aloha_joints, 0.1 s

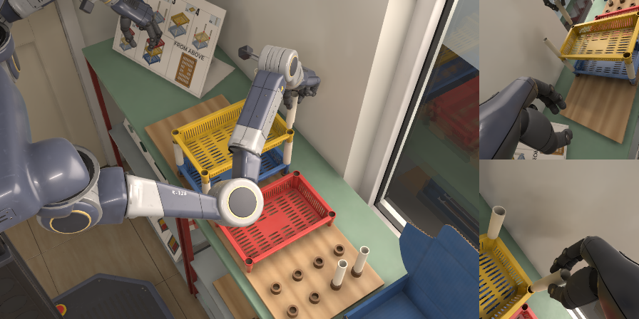R joints 20 73 -55 65 49 -76 12, 666 -110 309, 0 0 -100, 94 34 0, 14, tips 15 31 124, 24 60 126, 6 61 125, -10 43 56, -22 42 51. L joints 75 75 -69 103 91 -78 -19, 457 280 327, 0 0 -100, -73 68 0, 32, tips 15 -23 124, 24 -70 125, 6 -70 125, -10 -40 66, -22 -39 59. Torso joints 674. Base. Camera 37 -785 1215, 36 52 -78, 82 -57 0
[1.308, 1.313, -1.197, 1.800, 1.594, -1.369, -0.323, 0.33, 0.015, -0.023, 0.124, 0.024, -0.070, 0.125, 0.006, -0.070, 0.125, -0.010, -0.040, 0.066, -0.022, -0.039, 0.059, 0.357, 1.270, -0.952, 1.137, 0.861, -1.327, 0.213, 0.15, 0.015, 0.031, 0.124, 0.024, 0.060, 0.126, 0.006, 0.061, 0.125, -0.010, 0.043, 0.056, -0.022, 0.042, 0.051, 0.674, 0.000, 0.000, 0.000]

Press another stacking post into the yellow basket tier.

[1.308, 1.313, -1.197, 1.799, 1.594, -1.369, -0.324, 0.33, 0.015, -0.023, 0.124, 0.024, -0.070, 0.125, 0.006, -0.070, 0.125, -0.010, -0.040, 0.066, -0.021, -0.039, 0.060, 0.360, 1.264, -0.953, 1.139, 0.858, -1.321, 0.211, 0.00, 0.017, 0.045, 0.120, 0.022, 0.050, 0.123, 0.006, 0.054, 0.122, -0.011, 0.043, 0.056, -0.021, 0.041, 0.052, 0.674, 0.000, 0.000, 0.000]
